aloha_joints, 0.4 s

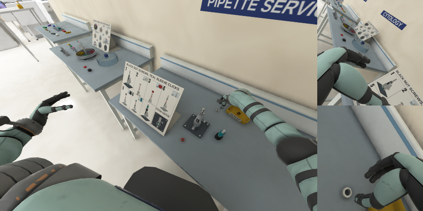R joints 64 28 -55 44 59 -53 48, 683 -193 56, 0 0 -100, 100 1 0, 33, tips 12 17 104, 18 62 105, 4 62 106. L joints -59 32 51 142 92 -16 73, 248 464 329, 86 -50 -9, -49 -87 9, 81, tips 13 10 103, 18 -89 104, 3 -89 105. Torso joints 281. Base. Camera 111 29 624, 59 24 -77, 34 -94 -3
[-1.034, 0.556, 0.885, 2.479, 1.614, -0.287, 1.277, 1.00, 0.013, 0.010, 0.103, 0.018, -0.089, 0.104, 0.003, -0.089, 0.105, 1.118, 0.482, -0.956, 0.769, 1.034, -0.931, 0.836, 0.40, 0.012, 0.017, 0.104, 0.018, 0.062, 0.105, 0.004, 0.062, 0.106, 0.281, 0.000, 0.000, 0.000]

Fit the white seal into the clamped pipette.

[-1.034, 0.556, 0.885, 2.479, 1.615, -0.287, 1.276, 1.00, 0.013, 0.010, 0.103, 0.018, -0.089, 0.104, 0.003, -0.089, 0.105, 1.098, 0.417, -0.970, 0.668, 0.988, -0.838, 0.805, 0.35, 0.013, 0.019, 0.104, 0.018, 0.060, 0.105, 0.004, 0.061, 0.106, 0.281, 0.000, 0.000, 0.000]
